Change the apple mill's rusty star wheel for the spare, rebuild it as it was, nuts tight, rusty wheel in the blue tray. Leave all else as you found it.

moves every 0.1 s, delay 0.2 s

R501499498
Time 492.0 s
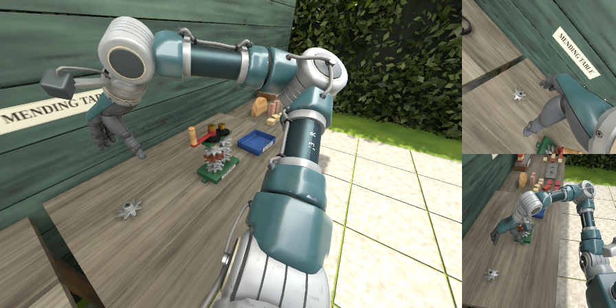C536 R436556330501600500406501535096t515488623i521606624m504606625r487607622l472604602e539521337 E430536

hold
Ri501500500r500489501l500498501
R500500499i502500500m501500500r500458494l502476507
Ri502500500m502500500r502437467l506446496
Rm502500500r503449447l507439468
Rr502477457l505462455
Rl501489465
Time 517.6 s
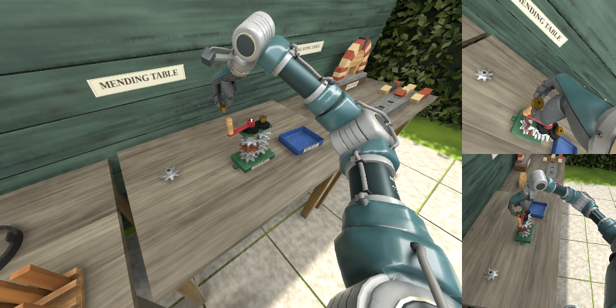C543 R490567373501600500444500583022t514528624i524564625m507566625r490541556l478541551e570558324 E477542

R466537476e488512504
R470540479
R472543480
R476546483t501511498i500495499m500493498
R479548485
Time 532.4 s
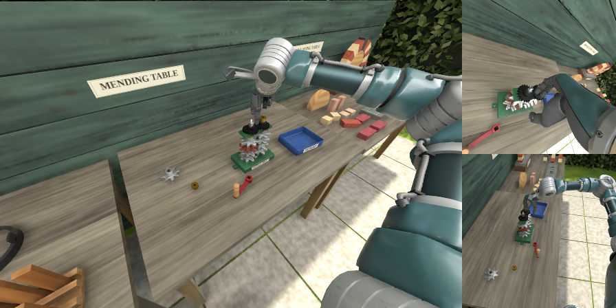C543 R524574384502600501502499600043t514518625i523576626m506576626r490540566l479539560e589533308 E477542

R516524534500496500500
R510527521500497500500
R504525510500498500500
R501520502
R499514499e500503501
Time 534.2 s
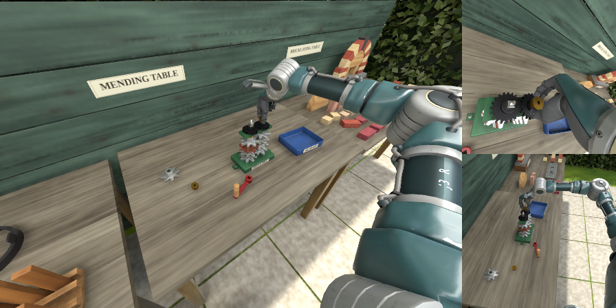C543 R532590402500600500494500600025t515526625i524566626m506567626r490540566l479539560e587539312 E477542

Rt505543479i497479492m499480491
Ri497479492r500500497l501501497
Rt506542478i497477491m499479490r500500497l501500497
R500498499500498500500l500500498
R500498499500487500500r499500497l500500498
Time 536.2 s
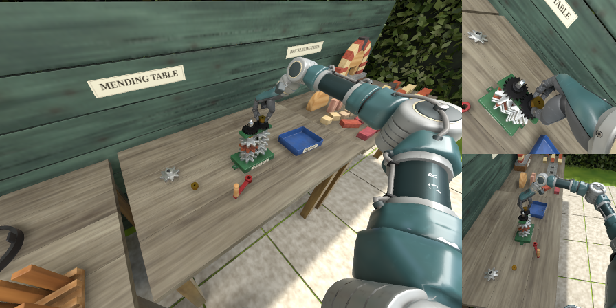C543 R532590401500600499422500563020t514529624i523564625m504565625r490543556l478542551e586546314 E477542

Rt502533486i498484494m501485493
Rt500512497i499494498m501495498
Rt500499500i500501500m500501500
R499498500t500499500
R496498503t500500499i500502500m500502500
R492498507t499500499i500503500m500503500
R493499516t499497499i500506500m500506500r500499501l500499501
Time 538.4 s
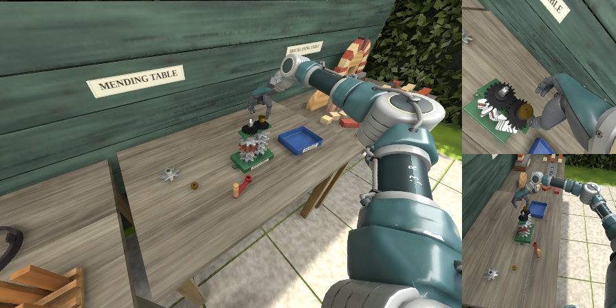C543 R528589411500600500427500569054t511509624i524578625m506579625r490540566l479538559e576544320 E477542

R491498474500502500500t507506500
R506499473t508499501
R520500484500503500500t505496501
R526501498t503494501
R521501512500503500500t499493501
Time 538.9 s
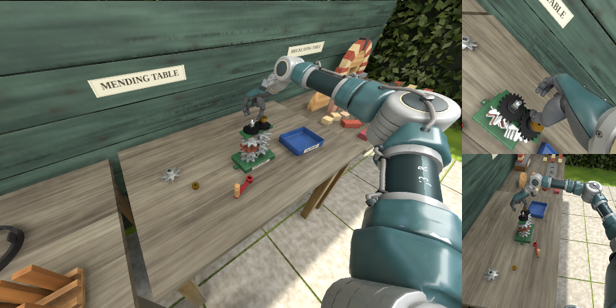C543 R526589403500600500429500571041t518522624i524578625m506579625r490540566l479538559e583543316 E477542

R512501522t493494500
R496501524500502499500t491500500
R481500517t491507499
R473499500501501499500t495509499
R476498485501502500500t501509500e503494497
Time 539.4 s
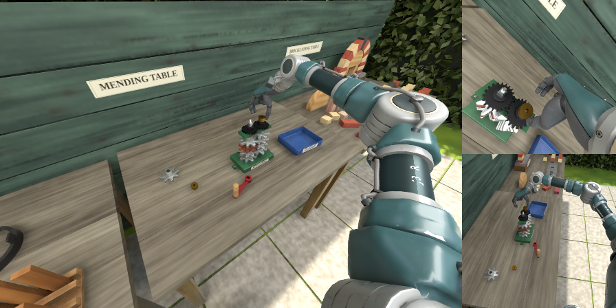C543 R528589412500600499432501573055t511508624i524578625m506579625r490540566l479538559e576544319 E477542

R489498475t507506501
R504499472500503500500t509499501
R520501482t507495501
R526501496500502500500t504493501
R522501511500502500500t500492501
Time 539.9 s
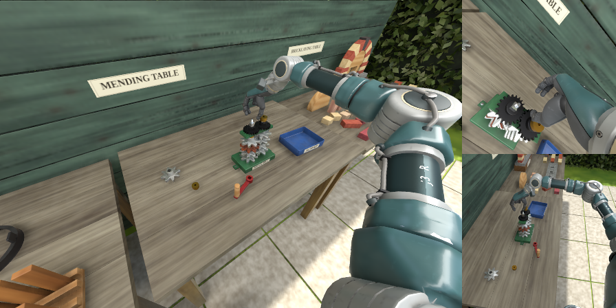C543 R526588404500600500433500575041t518522624i524578625m506579625r490540566l479538559e584542315 E477542

R513502521500502499500t493493500
R498502524500502499500t491499500
R482500518t491506500
R474498502500502500500t495508500e486494507
R475498487t501510500
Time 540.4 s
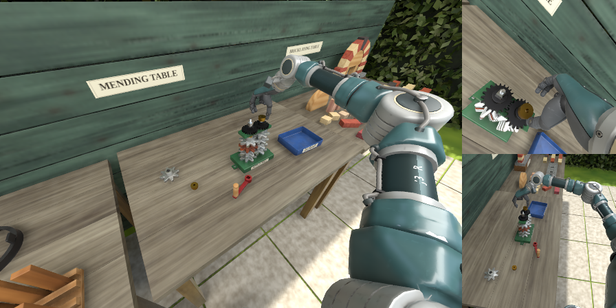C543 R529589412500600500436500577056t512507624i524578625m506579625r490540566l479538559e577543319 E477542

R487498475500502500500t507508500
R501500471500502499500t511501501
R518500480500503500500t509495501
R526501494500503500500t505492501
R523501510t501492501
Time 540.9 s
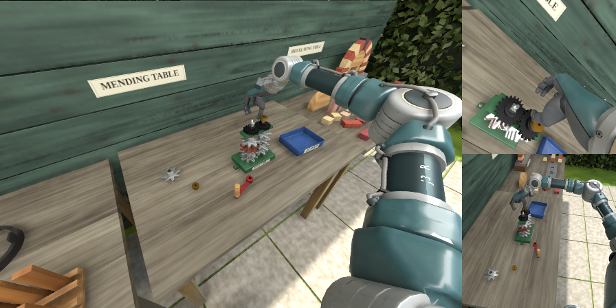C543 R526588404500600500438500578041t517523624i524578625m506579625r490540566l479538559e584541315 E477542

R514502521500502499500t495493500
R499502524t492499500
R483500519500502500500t491506500
R474498504t495510500e484494508
R474498488501502500500t501511500
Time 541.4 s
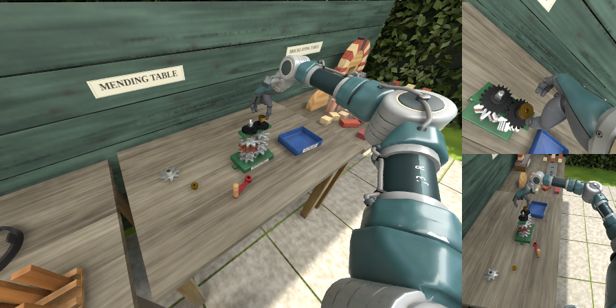C543 R530589412500600499440501580057t512506624i524578625m506579625r490540566l479538559e577543319 E477542

R485498476501502500500t507508500
R501500472t509500501
R518500481500503500500t506497501
R525501490t503496501
R522501493500502500500t499495500
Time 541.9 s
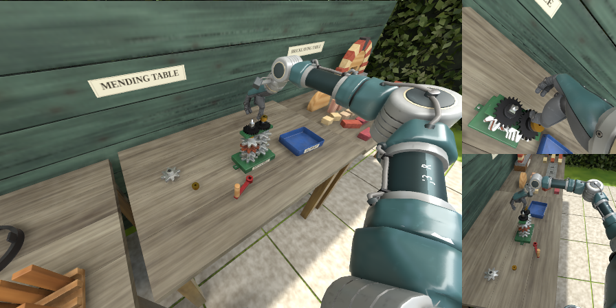C543 R526588404500600500442500582043t518520624i524578625m506579625r490540566l479538559e584541315 E477542

R514501491500502500500t496498500
R505500492t497499500
hold
Rt498500500
Rt499500500
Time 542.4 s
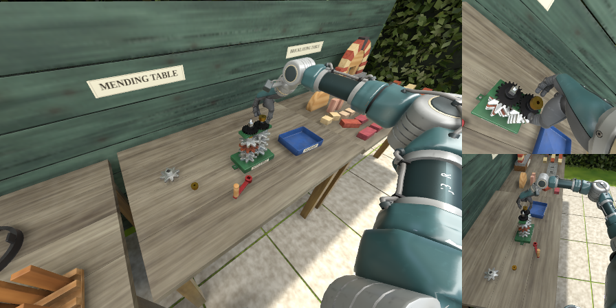C543 R532589402500600500445500583048t516515625i524578625m506579625r490540566l479538559e589542311 E477542

Rt499503500i500498501m500498501
Rt500509500i500492501m500492501
Rt500512500i500488500m500488500
Rt500512500i500487500m500487500
Rt500504500i500493500m500494500
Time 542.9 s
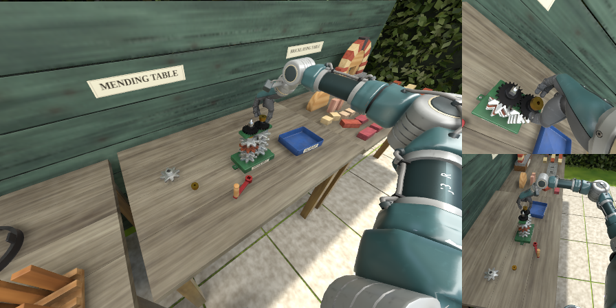C543 R532589402500600500445500583033t515523625i524571626m506572626r490540566l479538559e589542311 E477542

Rt500499500i500496500m500495500
Rt500507498i499497499m500497498r500500499l500501500
Rt501515496i499495498m500495497r500500497l500501498
R500498498t502521493i499493497m500493496l501500497
R500490498t502519494r500500497l501500497
R498479498500501500500i499491498m500491497r500500497l501501497
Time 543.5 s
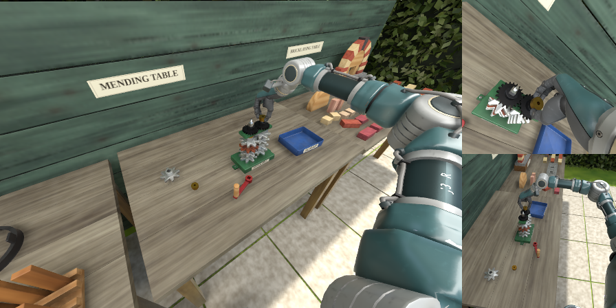C543 R532589401500600500445500583022t515527624i523564625m506565625r490541564l479539558e589542311 E477542

R493469498500504500500m500490497l501500498e493486502
R487465499501507499500t501517495i498490497r500500497l500500498e490482502
R478472499501509499500l500500498e485482506
R468485500500510500500
R460503501500512500500i499491497r500501497l500501498
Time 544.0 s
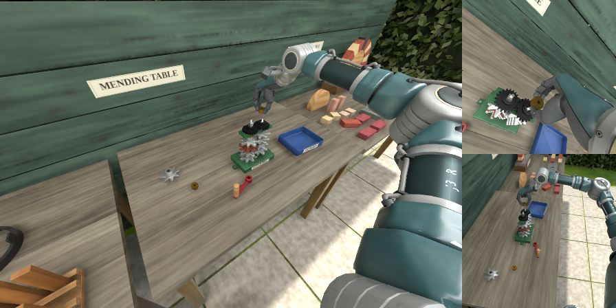C543 R529576402500600500450500587021t515528624i524564625m506566625r490540560l479539554e585535312 E477542

R456518501500515500500
R460528501500518500500
R466531501500519500500
R472534500500519500500r500501499l500501499e471499514
R475534500501519500500e471501513
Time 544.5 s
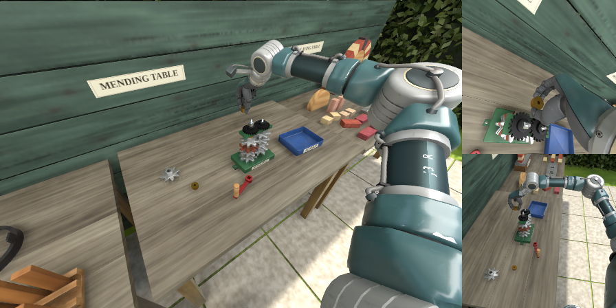C543 R510583403501600500474500597021t515528624i524564625m506566625r490541557l478540552e572532319 E477542

R479535500501519500500e470504513
R481537499500519500500r499501499e469508513
R483539500500519500500e470517514
R484542500500519500500e472526514
R487547500500519500500e470528513
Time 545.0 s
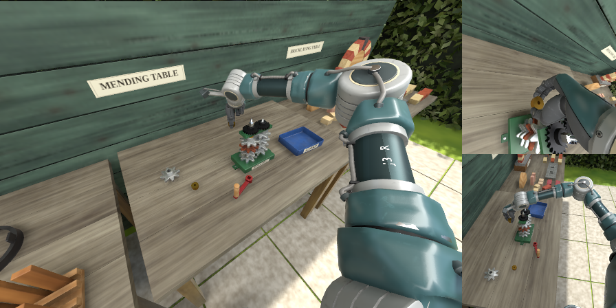C543 R499601404501600500507500600021t515528624i524564625m506566625r490542556l478541551e557535326 E477542

R488550499501518500500
R491551499501515500500
R493550498501513500500
R497541499500510500500
R498530499500507500500e483519502
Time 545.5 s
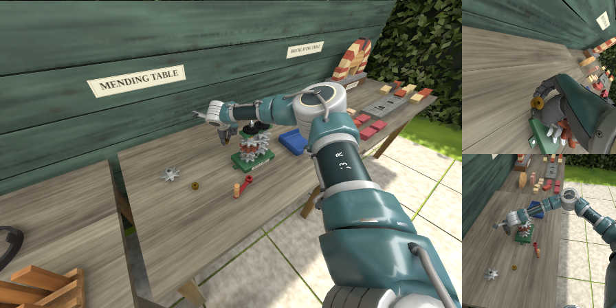C543 R493627404501600500536500593021t515528624i524564625m506566625r489542556l478542551e543549331 E477542

R499518499e488510501
R499512498
R500508499
R500508499
R499505498
